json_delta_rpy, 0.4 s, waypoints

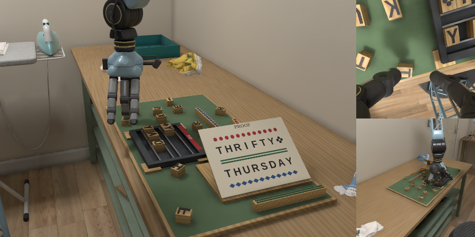R 304 340 75, 0 -5 -100, 3 -100 5, 45, tips 0 -35 176, 30 122 160, 0 33 178, -30 125 157. Camera 452 -630 484, 0 91 -41, 100 0 1

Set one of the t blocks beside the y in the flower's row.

{"arm": {"position": {"x": -10.6, "y": 18.1, "z": -6.0}, "rotation": {"roll": 0.0, "pitch": 0.0, "yaw": -2.0}, "grip": 0.30, "thumb": {"thumb_x": 0.0, "thumb_y": -0.5, "thumb_z": -0.1}, "index": {"index_x": 0.0, "index_y": 3.0, "index_z": -2.9}, "middle": {"middle_x": 0.0, "middle_y": 0.1, "middle_z": -0.1}, "ring": {"ring_x": 0.0, "ring_y": 0.1, "ring_z": -0.1}}}
